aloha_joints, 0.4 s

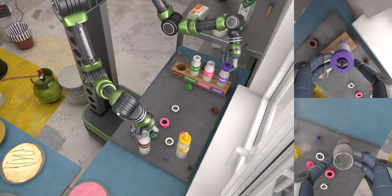R joints 22 14 107 31 -93 137, 551 -349 157, -1 1 -100, -87 -50 0, 44, tips 0 -31 145, 12 30 147, -12 30 147. L joints 6 32 87 28 -89 142, 676 228 197, -3 -1 -100, 77 -64 -2, 44, tips 0 30 145, 12 -31 146, -12 -31 146. Torso joints 634. Base. Camera 885 -777 1137, -36 49 -79, 81 59 -1
[0.101, 0.550, 1.511, 0.487, -1.560, 2.473, 0.35, 0.000, 0.030, 0.145, 0.012, -0.031, 0.146, -0.012, -0.031, 0.146, 0.384, 0.238, 1.865, 0.535, -1.621, 2.400, 0.35, 0.000, -0.031, 0.145, 0.012, 0.030, 0.147, -0.012, 0.030, 0.147, 0.634, 0.000, 0.000, 0.000]

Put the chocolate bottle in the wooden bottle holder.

[0.101, 0.530, 1.481, 0.487, -1.517, 2.451, 0.24, 0.000, 0.029, 0.145, 0.012, -0.030, 0.146, -0.012, -0.030, 0.146, 0.384, 0.236, 1.867, 0.530, -1.617, 2.406, 0.17, 0.000, -0.025, 0.145, 0.012, 0.024, 0.146, -0.012, 0.024, 0.147, 0.634, 0.000, 0.000, 0.000]
